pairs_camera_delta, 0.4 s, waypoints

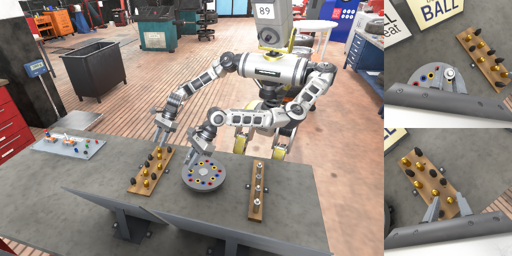R -155 66 1005, -37 92 14, -70 -37 61, 39. L -12 135 817, -47 84 25, -46 -48 75, 19. Base. Camera 680, -5 -83 -56

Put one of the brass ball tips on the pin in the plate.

R: position x=+0 y=+0 z=+0 | L: position x=-3 y=+11 z=+6 rotation rx=-0.2 ry=-0.2 rz=+0.2 grip=-19 | base forward=+0 left=+0 turn_left=+0.0
